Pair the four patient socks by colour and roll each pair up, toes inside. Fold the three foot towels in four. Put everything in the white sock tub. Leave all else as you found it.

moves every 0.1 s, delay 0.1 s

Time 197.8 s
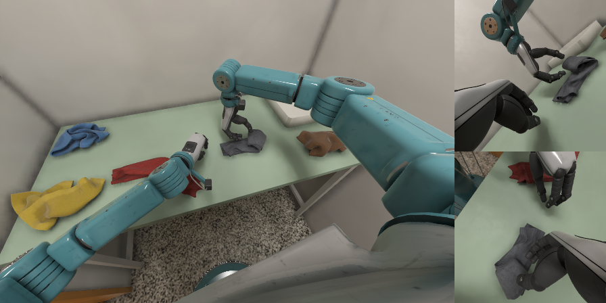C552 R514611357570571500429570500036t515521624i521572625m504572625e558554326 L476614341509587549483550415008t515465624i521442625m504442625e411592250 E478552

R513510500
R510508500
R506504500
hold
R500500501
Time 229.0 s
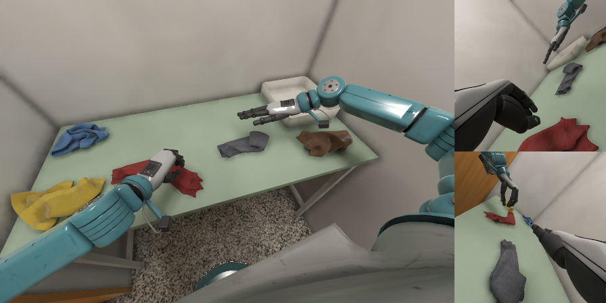C552 R530603356466594504407466511028t556604575i527643597m504650606e611557298 L462602314512588546477547415008t515465624i521442625m504442625e389585232 E478552

Rt499425544i496471522m500471516
Rt456411539i496473516m500462513
Rt442430521i498482509m500473507
Rt460460504
Rt483481496
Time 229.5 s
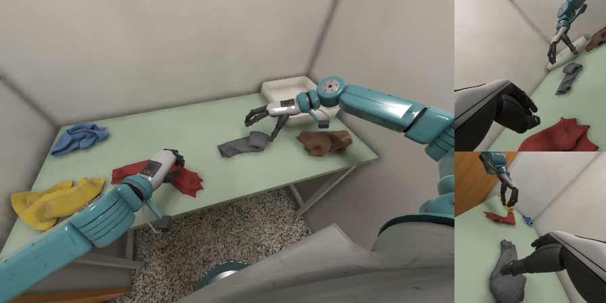C552 R530603356466594504407466511088t537506626i521609623m504610625e611557298 L462602314512588546477547415008t515465624i521442625m504442625e389585232 E478552

Rt491492497
hold
hold
hold
hold
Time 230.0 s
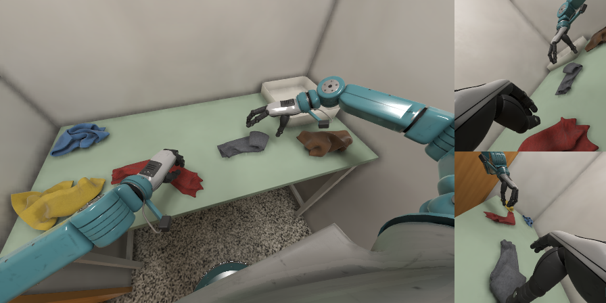C552 R530603356466594504407466511096t515488623i521606624m504607626e611557298 L462602314512588546477547415008t515465624i521442625m504442625e389585232 E478552

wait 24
R498500500500500498500t500511502i500492501m500496500 L500500501500499500500
R495500500500500496500t500516502i500487501m500490500 L501501502
R492499500499499493500t500517502i500486501m500489500 L502501504500498500500
R489499500499498490500t500513500i500488500m500489500 L504501505501497500500
R487500500499498487500t500511500i500488500m500488500 L505502506501497500500
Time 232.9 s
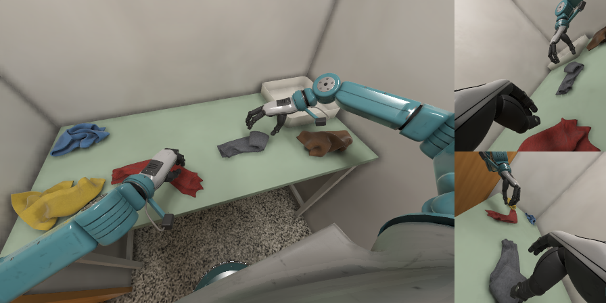C552 R528603356473596503404473510075t515504625i521591626m504596625e609557300 L462602315511588546479548415008t515465624i521442625m504442625e390586233 E478552

R487500500499498486500t500511500i500489500m500488500 L505502506501497500500
R487500501499498485500t500512500i500488500m500488500 L505502506501497500500
R488500501499498485500i500495500m500488500 L506502506501497500500
R488500501499498486500t500502500i500494500m500489500 L506503507500497500500
R488500500499498486500t500502500m500495500 L506503507500498500500
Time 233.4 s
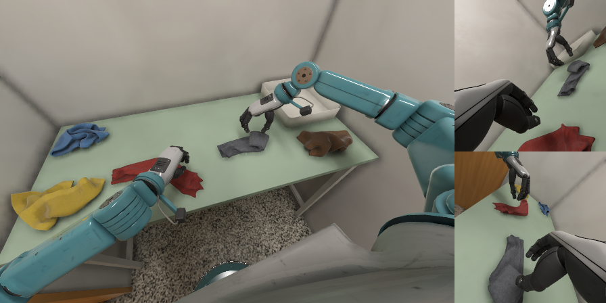C552 R523604356499600500400499507042t515520625i521576626m504577626e600558308 L465603318508587548484549414008t515465624i521442625m504442625e395589236 E478552

R489501500499498485500m500500499e477495517 L507503506501498500500
R490501501499499485500t500507499i500495499m500499499 L507503506501498500500
R491501501499499486500t500501500i500499500m500499500 L507503506500498500500
R491501500499499486500i500501500m500498501 L507503507500498500500
R492502500500499485500 L507503506
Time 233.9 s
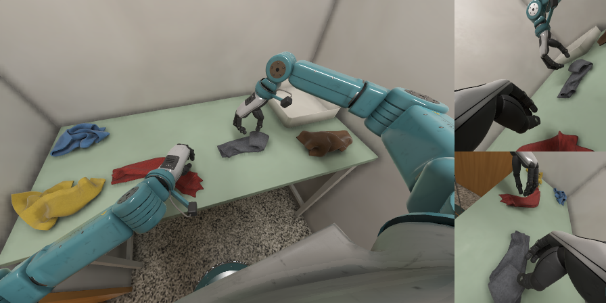C552 R518604357525597499403525504034t515523624i521570625m504573625e588556317 L469605322507587549487549414008t515465624i521442625m504442625e400592239 E478552

R492502501500500485500m500499500 L508504506
R492504501499500484500 L508504506500499500500
R493505501499500482500 L509504506e509502507
R493506501500500482500 L509504506e508502507
R494507501500500482500 L509504506501499500500e509502506
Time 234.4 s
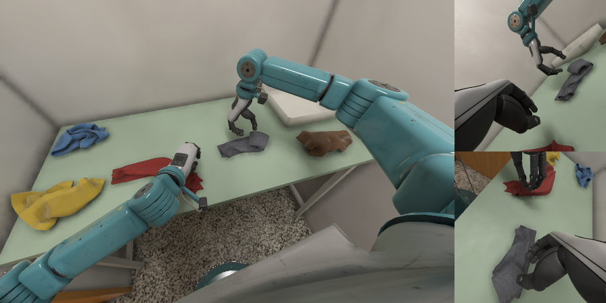C552 R515606357553585498415553503035t515521625i521572625m504572625e573554323 L473607325506587549489549414008t515465624i521442625m504442625e405594242 E478552

R495508501500500484500 L510505506
R496509500500500488500 L511505507
R499510500500500493500 L511505507
R503512500500500497500 L511506507
R509513500 L511506506
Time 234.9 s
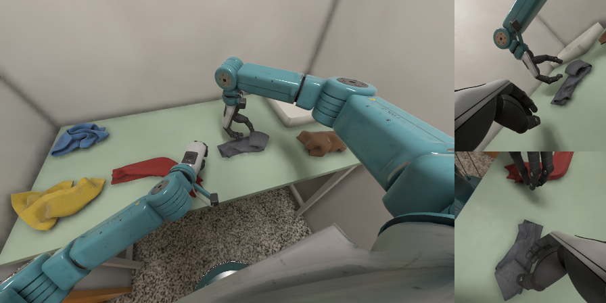C552 R515610357570571497429570503035t515521625i521572625m504572625e559554325 L478610329505587550489550414008t515465624i521442625m504442625e411595245 E478552

R513513501500499500500 L510506505
R513510501 L508504504
R510508500 L505503503
R505504500 L503502502
hold
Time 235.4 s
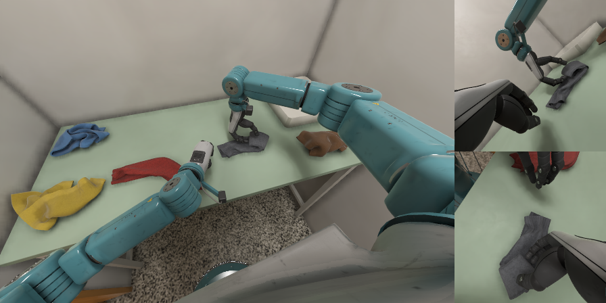C552 R520615357570571498429570503035t515521625i521572625m504572625e563557324 L482612331505587550489550414008t515465624i521442625m504442625e415596247 E478552

R500500500
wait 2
R499501500t500506500i500495500m500495500
hold
R498502500t500506500i500495500m500495500
R498502500t500505500i500495500m500495500
R498502500t500505500i500495500m500495500
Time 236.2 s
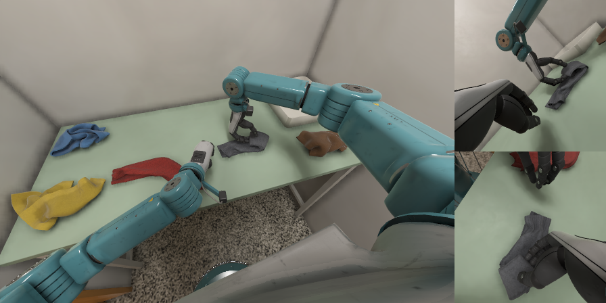C552 R520616358570571498429570503025t515527625i521567625m504567625e563557324 L483612331505587550489550414008t515465624i521442625m504442625e416596247 E478552

R499502500t500505500i500494500m500495500
R499502500t500505500i500494500m500495500
R498502500t500505500i500494500m500495500
Rt500505500i500494500m500495500
R498502500t499505500i500494500m500495500
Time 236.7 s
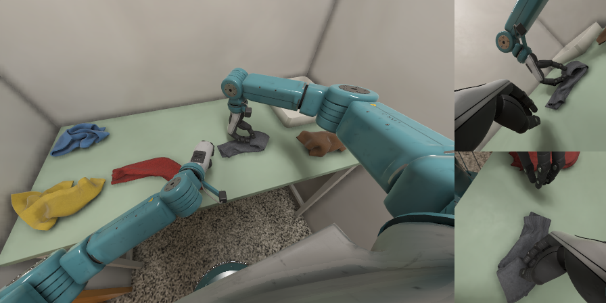C552 R519617358570571498429570503009t516534625i521559626m504559626e562558324 L483612331505587550489550414008t515465624i521442625m504442625e416596247 E478552

R498502500t499505500i500494500m500494500
R498502500t500506499i500493499m500494499
R498501500t500506499i500493498m500494499
R499501500t500506500m500495500
R499501500m500496501
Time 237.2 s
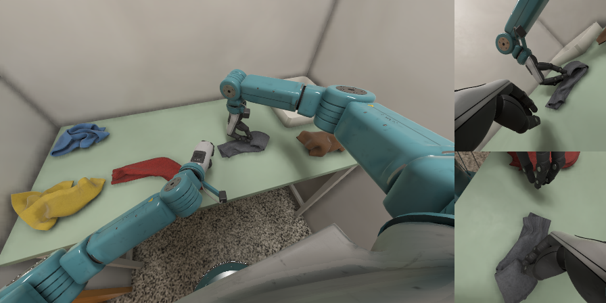C552 R518617358570571498429570503000t515541625i521551626m504551625e561558324 L483612331505587550489550414008t515465624i521442625m504442625e416596247 E478552

Rt501506499m500497500
Rt501507497m500498498
Rt501512496i499491497m500495497
Rt501512496
hold
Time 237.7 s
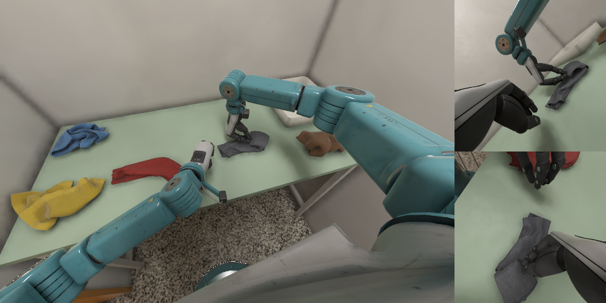C552 R517618358570571498429570503000t515542625i522551626m504548625e561558324 L483612331505587550489550414008t515465624i521442625m504442625e416596247 E478552

hold
R502498500500501499500
R503495500500502498500
R505492500500504497500
R507490499499505497500
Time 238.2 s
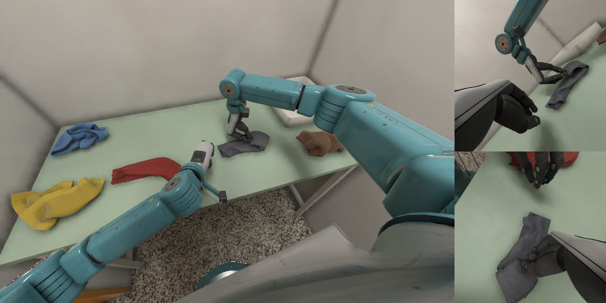C552 R518616358571570496430572504000t514542625i522549625m504547625e561558324 L483612331505587550489550414008t515465624i521442625m504442625e416596247 E478552

R510489499499506497500
R511490499500506498500
R512492498500507498500
R513495497500508499500
R514496497499509500500
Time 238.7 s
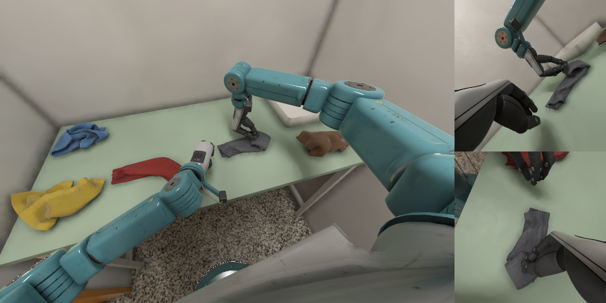C552 R524611356573567488434575511000t514542625i522549625m504547625e564556325 L483612331505587550489550414008t515465624i521442625m504442625e416596247 E478552

R515497497499509500500e514496499
R516498497500510500500t501502499i499500500m501503500
R516498496500510500500t501501499i499501500
R516499496500510500500t500501499i499501500m500502500
R516500495500509500500t500502499
